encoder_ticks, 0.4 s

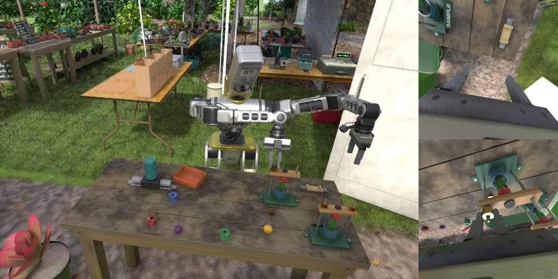R joints 106 -14 -89 71 -99 93 -89, 448 146 985, 42 -4 -91, 11 99 0, 23. L joints -38 118 48 73 109 -102 88, 436 479 1043, 0 0 -100, -99 10 0, 80. Torso joints 322. Base. Camera 1429 -132 1641, -88 -1 -48, -3 100 3
3258,1888,1041,2860,923,3109,1035,23,1613,3391,2590,2873,3289,889,3047,80,322,0,0,2048

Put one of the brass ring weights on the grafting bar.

3250,1889,1033,2866,918,3102,1041,0,1613,3390,2590,2873,3289,889,3047,80,322,0,0,2048
